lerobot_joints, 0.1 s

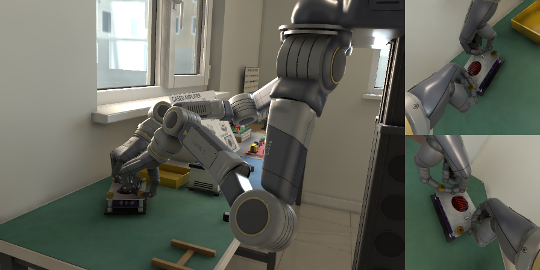R joints 2 59 -71 55 75 -47 -30, 553 129 37, 3 11 -99, 35 93 11, 0, tips 16 42 103, 20 51 105, 7 45 63, -10 43 56, -22 42 51. L joints 71 29 -90 112 11 -78 32, 457 197 44, 0 0 -100, -100 -5 0, 2, tips 16 -34 107, 19 -58 108, 7 -44 70, -10 -41 63, -21 -40 57. Torso joints 538. Base. Camera 6 882 386, 38 -90 -21, -92 -40 5
{"right_j1.pos": 2.3, "right_j2.pos": 59.3, "right_j3.pos": -70.7, "right_j4.pos": 54.7, "right_j5.pos": 74.9, "right_j6.pos": -47.0, "right_j7.pos": -29.7, "right_grip.pos": 0, "right_thumb_x.pos": 15.9, "right_thumb_y.pos": 41.7, "right_thumb_z.pos": 103.1, "right_index_x.pos": 19.7, "right_index_y.pos": 50.9, "right_index_z.pos": 105.3, "right_middle_x.pos": 6.7, "right_middle_y.pos": 45.2, "right_middle_z.pos": 63.0, "right_ring_x.pos": -9.8, "right_ring_y.pos": 43.2, "right_ring_z.pos": 56.0, "right_little_x.pos": -21.9, "right_little_y.pos": 41.8, "right_little_z.pos": 51.3, "left_j1.pos": 70.8, "left_j2.pos": 29.2, "left_j3.pos": -89.8, "left_j4.pos": 112.5, "left_j5.pos": 11.3, "left_j6.pos": -78.1, "left_j7.pos": 32.0, "left_grip.pos": 3, "left_thumb_x.pos": 16.5, "left_thumb_y.pos": -33.7, "left_thumb_z.pos": 106.7, "left_index_x.pos": 18.6, "left_index_y.pos": -58.0, "left_index_z.pos": 108.0, "left_middle_x.pos": 6.6, "left_middle_y.pos": -44.2, "left_middle_z.pos": 70.4, "left_ring_x.pos": -10.0, "left_ring_y.pos": -41.0, "left_ring_z.pos": 62.7, "left_little_x.pos": -21.2, "left_little_y.pos": -39.7, "left_little_z.pos": 56.8, "t1.pos": 537.6, "forward.pos": 0.0, "left.pos": 0.0, "turn_left.pos": 0.0}

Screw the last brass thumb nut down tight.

{"right_j1.pos": 1.9, "right_j2.pos": 58.7, "right_j3.pos": -71.2, "right_j4.pos": 53.0, "right_j5.pos": 74.7, "right_j6.pos": -46.8, "right_j7.pos": -30.7, "right_grip.pos": 0, "right_thumb_x.pos": 18.2, "right_thumb_y.pos": 45.6, "right_thumb_z.pos": 103.2, "right_index_x.pos": 20.2, "right_index_y.pos": 45.1, "right_index_z.pos": 104.0, "right_middle_x.pos": 6.5, "right_middle_y.pos": 44.6, "right_middle_z.pos": 63.2, "right_ring_x.pos": -9.9, "right_ring_y.pos": 43.3, "right_ring_z.pos": 55.7, "right_little_x.pos": -21.5, "right_little_y.pos": 41.6, "right_little_z.pos": 51.9, "left_j1.pos": 70.4, "left_j2.pos": 29.4, "left_j3.pos": -89.3, "left_j4.pos": 112.2, "left_j5.pos": 11.5, "left_j6.pos": -78.1, "left_j7.pos": 32.0, "left_grip.pos": 0, "left_thumb_x.pos": 15.6, "left_thumb_y.pos": -46.2, "left_thumb_z.pos": 100.6, "left_index_x.pos": 21.6, "left_index_y.pos": -47.0, "left_index_z.pos": 102.0, "left_middle_x.pos": 6.6, "left_middle_y.pos": -44.3, "left_middle_z.pos": 70.5, "left_ring_x.pos": -10.1, "left_ring_y.pos": -41.0, "left_ring_z.pos": 62.0, "left_little_x.pos": -20.7, "left_little_y.pos": -39.8, "left_little_z.pos": 56.9, "t1.pos": 536.8, "forward.pos": -0.1, "left.pos": 0.1, "turn_left.pos": 0.0}
